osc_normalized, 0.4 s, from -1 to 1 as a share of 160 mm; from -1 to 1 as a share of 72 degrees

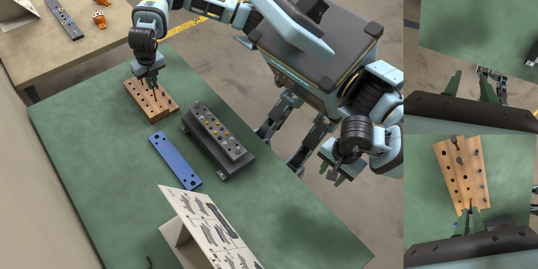R 528 -333 140, 0 0 -100, -99 11 0, 10. L 371 333 173, 0 1 -100, 0 -100 -1, 42. Base. Camera 916 437 1028, -35 -44 -82, -76 65 -3

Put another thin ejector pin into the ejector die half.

[-0.033, 0.121, 0.478, 0.000, 0.000, 0.000, 1.00, 0.000, 0.000, 0.000, 0.000, 0.000, 0.000, 0.23, 0.000, 0.000, 0.000]
